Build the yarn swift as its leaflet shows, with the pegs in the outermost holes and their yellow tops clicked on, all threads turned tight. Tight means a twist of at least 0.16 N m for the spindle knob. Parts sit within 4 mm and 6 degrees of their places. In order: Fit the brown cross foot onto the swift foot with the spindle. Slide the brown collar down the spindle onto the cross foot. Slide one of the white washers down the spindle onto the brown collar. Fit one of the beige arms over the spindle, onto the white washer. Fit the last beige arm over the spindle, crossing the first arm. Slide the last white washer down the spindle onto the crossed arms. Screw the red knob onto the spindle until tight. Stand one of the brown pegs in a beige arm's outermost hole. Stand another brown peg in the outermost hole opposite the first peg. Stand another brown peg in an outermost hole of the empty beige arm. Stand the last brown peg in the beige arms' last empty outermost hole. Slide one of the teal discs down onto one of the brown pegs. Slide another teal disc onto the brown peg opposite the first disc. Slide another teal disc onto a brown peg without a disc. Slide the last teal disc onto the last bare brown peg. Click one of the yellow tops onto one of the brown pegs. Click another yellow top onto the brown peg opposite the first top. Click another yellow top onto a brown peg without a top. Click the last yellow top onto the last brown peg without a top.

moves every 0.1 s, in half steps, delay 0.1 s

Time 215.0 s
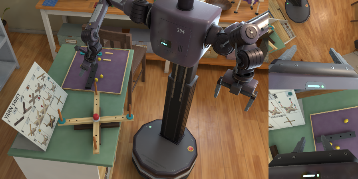C547 R416780550456589511525500597052e462688611 L590696415500600500583500444110e644621469

R459526597500528500500e543506528
R462524597499530501500e537502522
R467524597499530501500e531502517
R471526598501528501500e526504514
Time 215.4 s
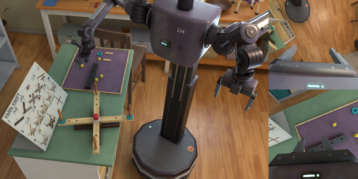C547 R407786572460589520546500589052e471690616 L590696415500600500583500444110e644621469

R476526599501528501500e521504510
R480524601500528500500e521506510
R483524603500528500500
R486526603500530500500
